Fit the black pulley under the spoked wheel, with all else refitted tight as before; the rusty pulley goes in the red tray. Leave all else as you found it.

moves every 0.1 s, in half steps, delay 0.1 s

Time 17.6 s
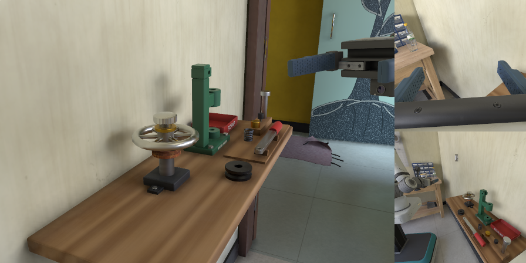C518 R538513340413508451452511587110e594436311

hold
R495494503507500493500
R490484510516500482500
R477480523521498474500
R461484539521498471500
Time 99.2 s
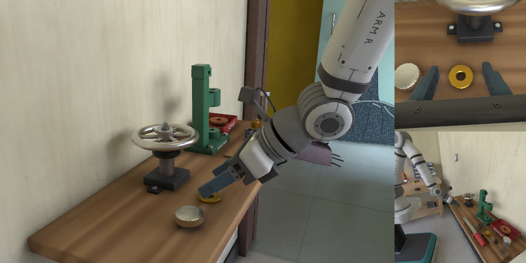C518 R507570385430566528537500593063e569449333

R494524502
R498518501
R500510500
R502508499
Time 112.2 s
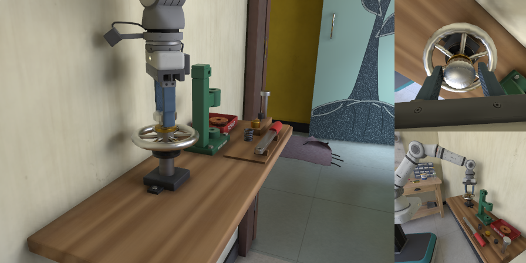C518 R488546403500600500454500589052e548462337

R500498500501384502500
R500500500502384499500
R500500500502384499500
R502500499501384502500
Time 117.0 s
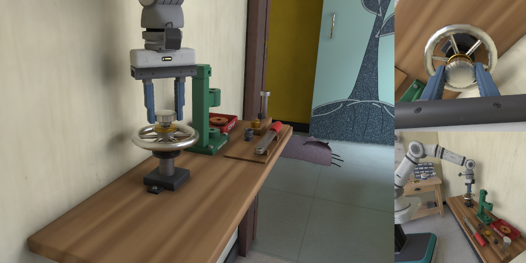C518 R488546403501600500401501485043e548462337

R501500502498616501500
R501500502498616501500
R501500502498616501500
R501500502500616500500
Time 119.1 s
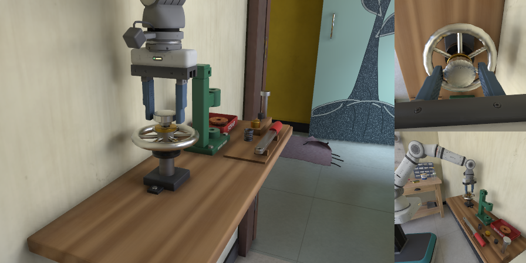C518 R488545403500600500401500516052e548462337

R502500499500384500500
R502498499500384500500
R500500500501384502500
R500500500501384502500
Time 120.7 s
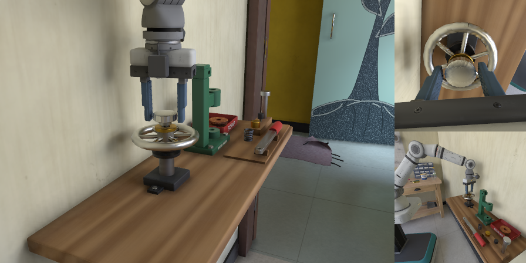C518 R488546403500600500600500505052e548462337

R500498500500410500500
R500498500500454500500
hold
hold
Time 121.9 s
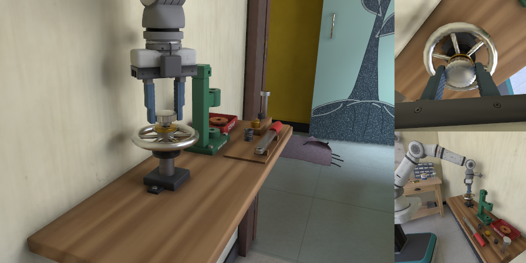C518 R488546403500600500597500524043e548462337

R500500500499616498500
R500500500499616498500
R500500500497616499500
R500500500497616499500
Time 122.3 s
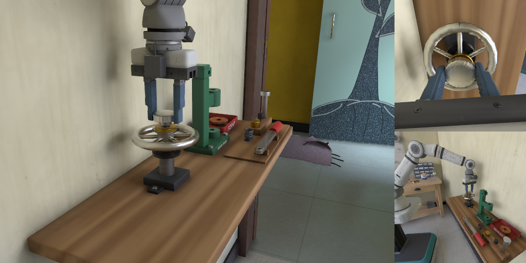C518 R488546403499600501583501444043e549461337

R500500500496616498500
R500500500496616498500
R500500500496616498500
R500500500497616499500
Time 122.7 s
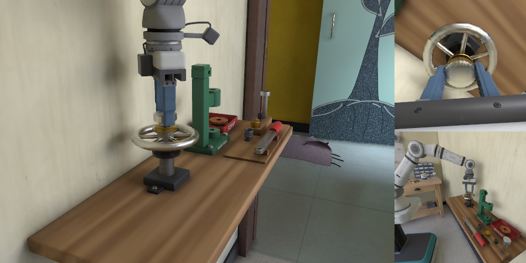C518 R488546403500600501514501401043e548461337

R500500500496616501500
R500500500496616501500
R500500500496614501500
R500500500496614501500
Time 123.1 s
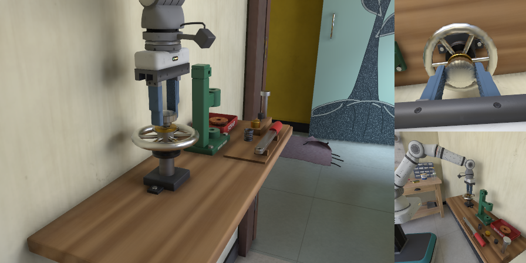C518 R488546403501600501436502423043e548461337

R500500500497616502500
R500500500497616502500
R500500500497616502500
R500500500498616501500
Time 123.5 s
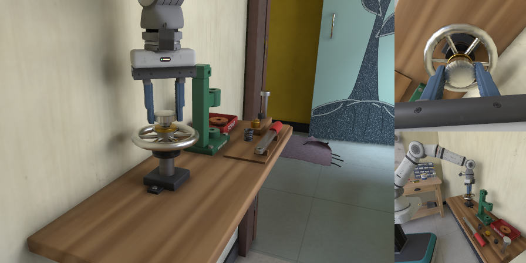C518 R488546403501600500400501495043e548462337

R500500500499616503500
R500500500498616501500
R500500500498616501500
R500500500500616500500
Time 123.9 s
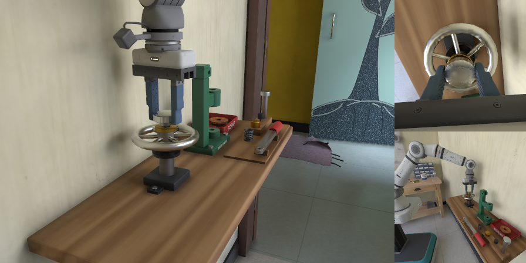C518 R488546403500600500430500571043e548462337

R500500500500590500500
R500500500500546500500
hold
hold
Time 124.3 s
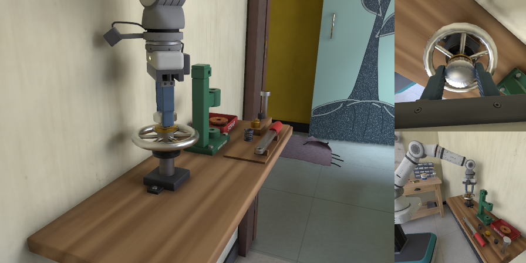C518 R488546403500600500474500597043e548462337

hold
R500500500500500500510
R500500500500500500509
hold
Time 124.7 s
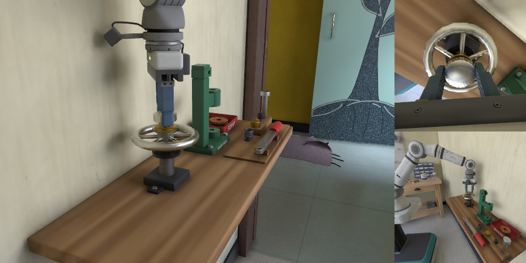C518 R488546403500600500474500597052e548462337

hold
R500500500500476500500
R500500500500430500500
R500500500500398500500
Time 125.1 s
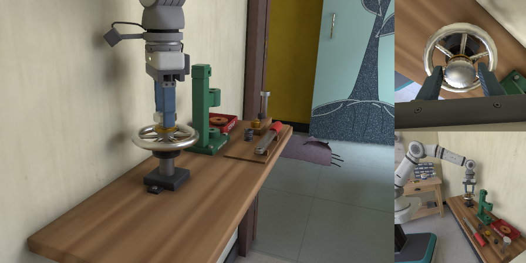C518 R488546403500600500454500589052e548462337

R502498499501386502500
R502498499501384502500
R500498500501384502500
R500500500500384500500
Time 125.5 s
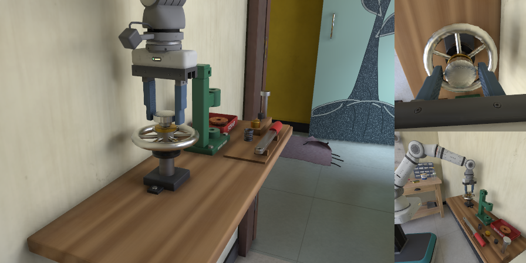C518 R488546403500600500403500526052e548462337

R500500500502384499500
R500500500503384501500
R500500500501386502500
R502500499501386502500
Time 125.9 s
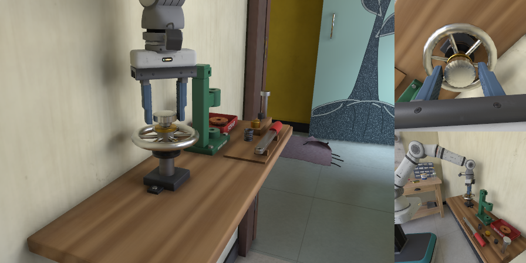C518 R488546403500600500416500446052e548462337

R500498500501384502500
R500498500502384499500
R500500500502384499500
R500500500501384502500
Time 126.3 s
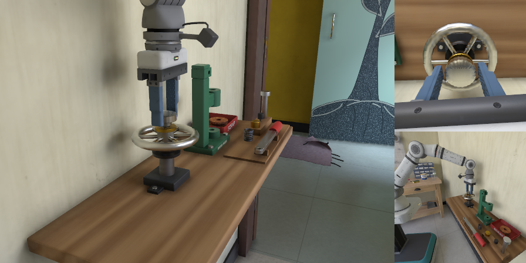C518 R488546403500600500484500401052e548462337

R502498499501384502500
R502498499501384502500
R500500500502384499500
R500500500503386501500
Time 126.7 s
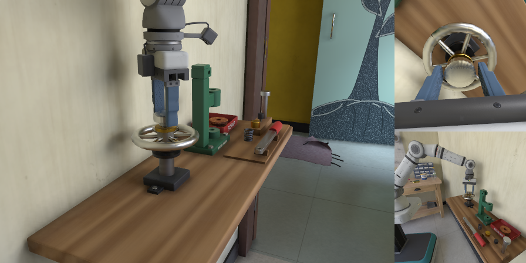C518 R488546403500600500563500422052e548462337

R500500500501386502500
R500498500501384502500
R500500500501384502500
R500500500503384501500
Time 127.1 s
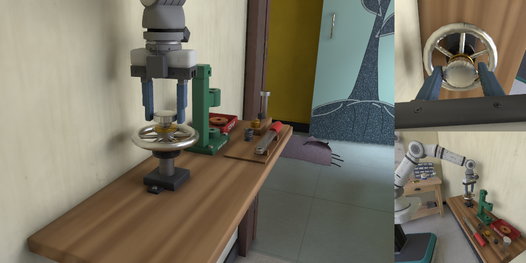C518 R488546403500600500600500494052e548462337

R502498499503384501500
R500498500500410500500
R500500500500454500500
hold
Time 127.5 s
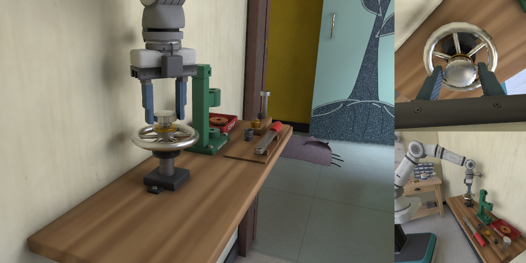C518 R488546403500600500585500553052e548462337

hold
R500498500500502500460
R500500500500500500460
R500500500500500500460
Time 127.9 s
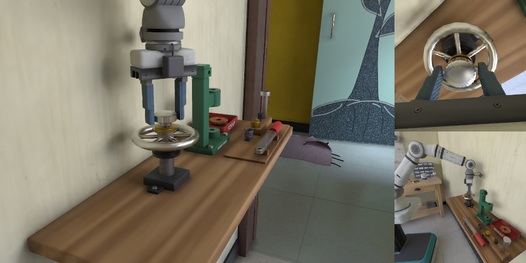C518 R488546403500600500584500554048e548462337

R502498499500500500460
R500498500500500500490
R500498500500500500490
R500498500500526500490
R500498500499570498500
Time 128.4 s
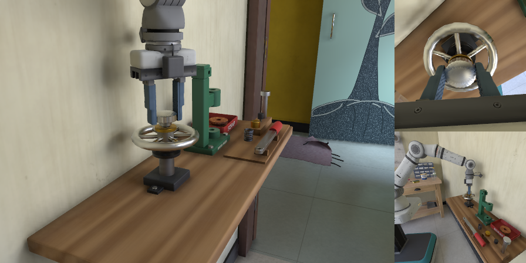C518 R488546403500600500585500552043e548462337

R500498500499602498500
R500498500499614498500
R500498500499616498500
R500498500497616499500
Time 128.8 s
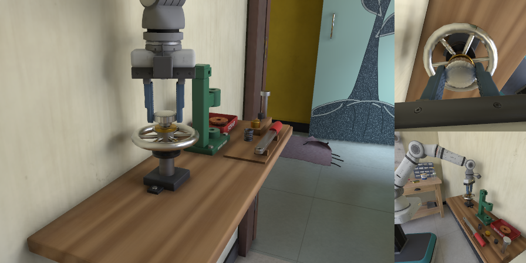C518 R488546403500600500599500483043e548461337

R500500500497616499500
R500500500497616499500
R500500500497616499500
R500500500497616499500
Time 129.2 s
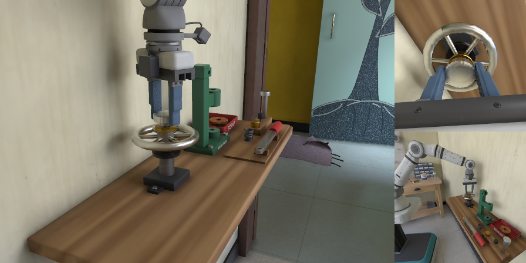C518 R488546403499600501553501415043e549461337

R500500500496616498500
R500500500494616499500
R500500500496614501500
R500500500496616501500
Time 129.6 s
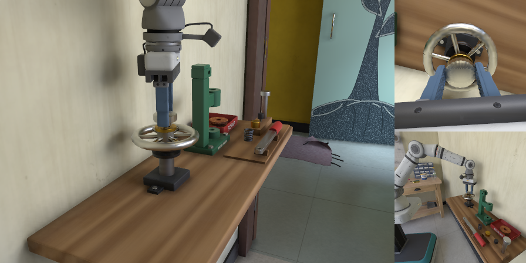C518 R488546403500600501473501404043e548461337

R500500500496616501500
R500500500496616501500
R500500500497616502500
R500500500497616502500
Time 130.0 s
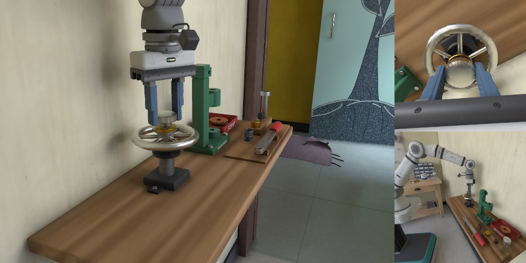C518 R488546403501600501410501455043e548462337

R500500500498616501500
R500500500498616501500
R501500502498616501500
R501500502498616501500
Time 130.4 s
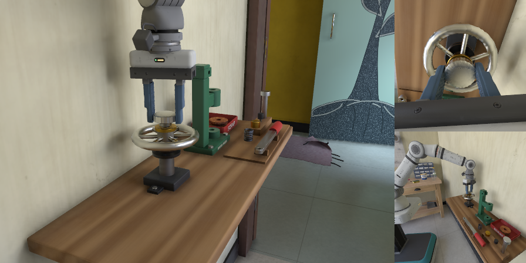C518 R488546403501600500407501537043e548462337

R501500502498616501500
R501500502500616500500
R501500502500590500500
R501500502500546500500
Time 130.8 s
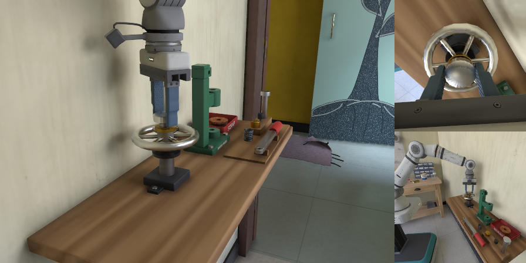C518 R488546403500600500464500593043e548462337

hold
hold
hold
R501500502500498500510
R501500502500498500509
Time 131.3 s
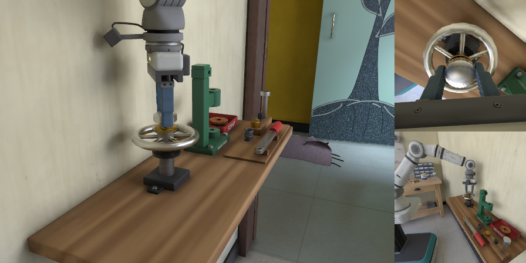C518 R488546403500600500475500597043e548462337

hold
hold
hold
hold
R501500497500476500500
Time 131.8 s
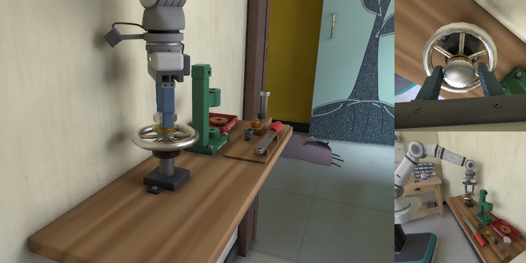C518 R488546403500600500474500597052e548462337

R501500497500432500500
R500498500500398500500
R500498500501386502500
R500500500501384502500
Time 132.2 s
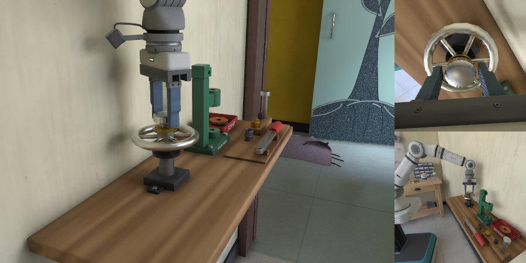C518 R488546403500600500429500571052e548462337

R500500500503384501500
R500500500502384499500
R500500500500384500500
R500498500500384500500
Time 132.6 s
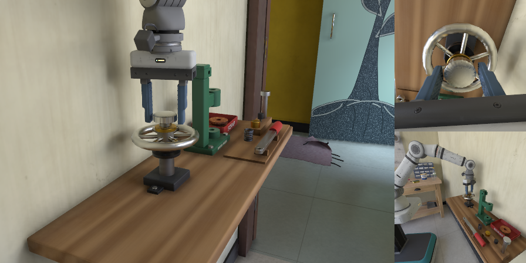C518 R488546403500600500400500495052e548462338

R502498499501384502500
R502498499501384502500
R500500500501384502500
R500500500503386501500
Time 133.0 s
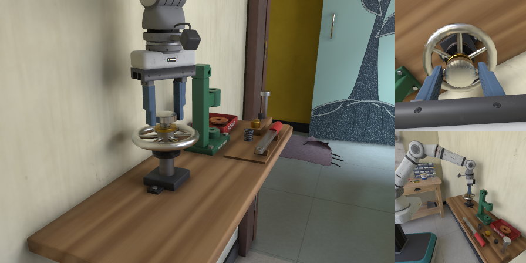C518 R488546403500600500437500422052e548462338

R500500500503386501500
R502498499503384501500
R500500500500384500500
R500500500500384500500
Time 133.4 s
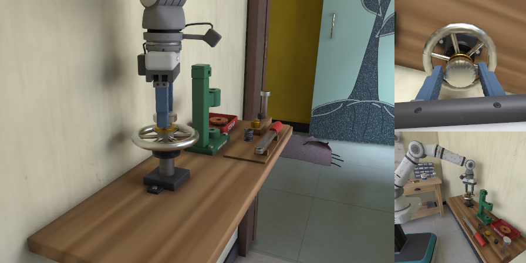C518 R488546403500600500515500401052e548462337

R500500500501384502500
R500498500501384502500
R500498500503384501500
R500500500503386501500
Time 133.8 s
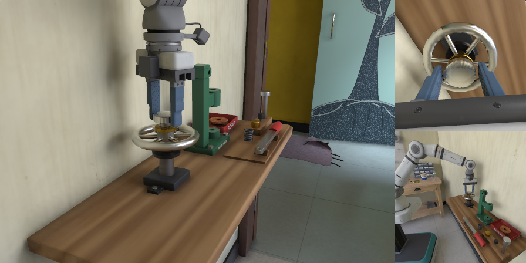C518 R488546403500600500584500445052e548462338

R502500499501386502500
R502498499501384502500
R500498500501384502500
R500498500502410499500
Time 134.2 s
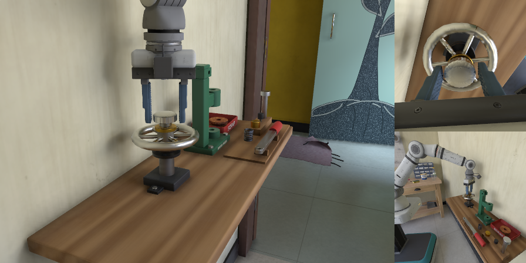C518 R488546403500600500597500525052e548462337

R500500500500454500500
R500500500500486500500
R500500500
R500500500500502500460
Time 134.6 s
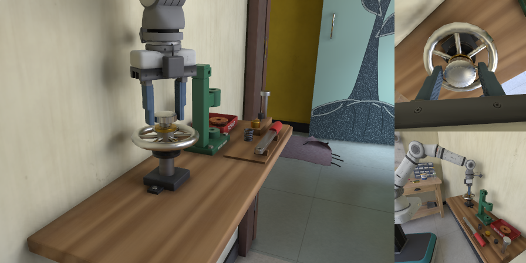C518 R488546403500600500584500554052e548462338

R500500500500502500460
R500500500500500500460
R502500499500500500460
R502500499500500500490
